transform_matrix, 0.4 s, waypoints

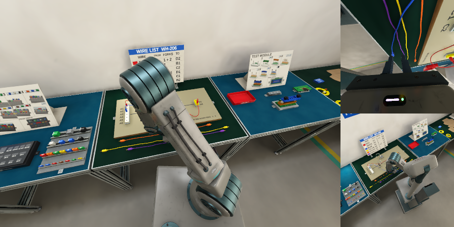R 359 114 927, 12 -61 -78, 99 8 10, 22. Base. Camera -1 152 1605, 62 2 -78, 3 -100 0
matrix: 0.002 0.992 0.124 0.359 0.787 0.075 -0.612 0.114 -0.617 0.099 -0.781 0.927; gripper: 0.022
base: 0.000 0.000 0.000

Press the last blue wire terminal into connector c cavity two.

matrix: -0.116 0.985 0.128 0.343 0.663 0.173 -0.728 0.075 -0.740 0.000 -0.673 0.912
